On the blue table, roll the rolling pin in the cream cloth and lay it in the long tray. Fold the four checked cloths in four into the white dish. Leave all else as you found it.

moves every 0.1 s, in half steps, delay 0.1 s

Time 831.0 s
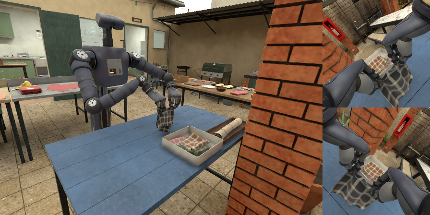C518 R505584492518598505584487448000t516536625i522549625m503552624r487547622l472549609e412573464 L522584509494598482453513587000t516461624i522448626m504449624r487453622l472451609e516552619

R498500499e515524495 Le509524495
Re517524496 Le509524495
Re519524497 Le509524495
R500500500e519524497 Le509524495
Re519522497 Le509524493
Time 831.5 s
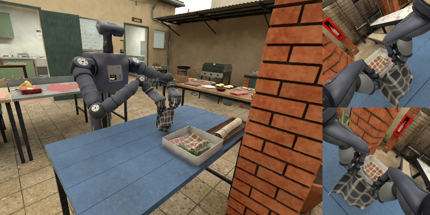C518 R505584492518598505584487448000t516536625i522549625m503552624r487547622l472549609e416580463 L522584509494598482453513587000t516461624i522448626m504449624r487453622l472451609e518559617

R500500500e519522497 L500500500e508524492
Re519522497 Le508524492
Re516518498 Le508522492
Re513516499 Le507518494
R500500500e512512498 Le504514495
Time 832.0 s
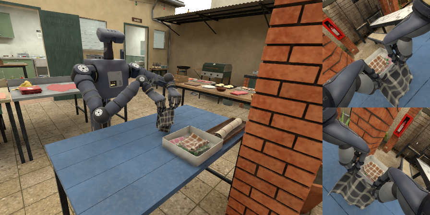C518 R505584492518598505584487448000t516536625i522549625m503552624r487547622l472549609e421585463 L522584509494598482453513587000t516461624i522448626m504449624r487453622l472451609e520565615

Re509510499 Le504512495
Re507510499 Le503510497
L500502500
Re504506500 Le501508498
R498502499
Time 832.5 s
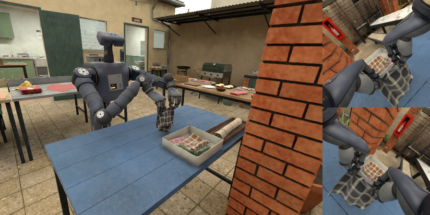C518 R505584492518598505584487448000t516536625i522549625m503552624r487547622l472549609e423587462 L522584509494598482453513587000t516461624i522448626m504449624r487453622l472451609e521568614

hold
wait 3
R500500500
hold
R503500497e503494493 L503502497
R509502495e502488486 L509502493
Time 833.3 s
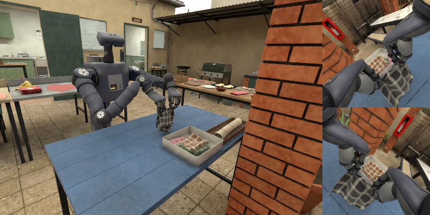C518 R505584492518598505584487448000t516536625i522549625m503552624r487547622l472549609e423587462 L522584508494598482453513587000t516461624i522448626m504449624r487453622l472451609e521568614

R514504488e500484485 L515502489
R520504483498502499500e500482485 L522504483498502499500
R529506478e501476483 L529508478
R534508475e501474481 L535510474
R536510472501502498500e503482488 L538512473499502497500
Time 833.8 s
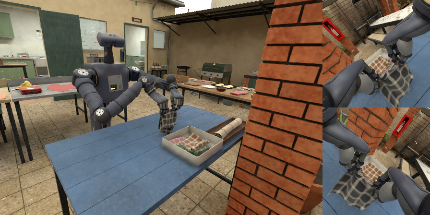C518 R511585487518598504584487447000t516536625i522549625m503552624r487547622l472549609e424581457 L528585504494598481454514588000t516461624i522448626m504449624r487453622l472451609e521569609

R534512471499502497500 L537512470
R533510473 L536510472
R535510474 L535512474498500499500
R536512472 L535514474
R534516471499500497500 L534516471499500497500
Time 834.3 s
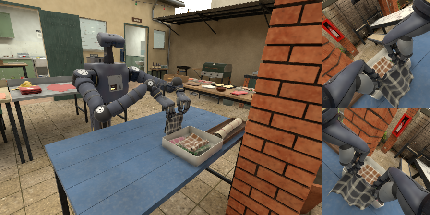C518 R522589479519598503583486446000t516536625i522549625m503552624r487547622l472549609e426579458 L539589495495598481455515588000t516461624i522448626m504449624r487453622l472451609e521570602

R532518470497500497500 L532516470
R532518470 L532516470499500497500
R530516469 L532516470496500498500
R530514469 L530516469
R531516468498500499500 L529516467
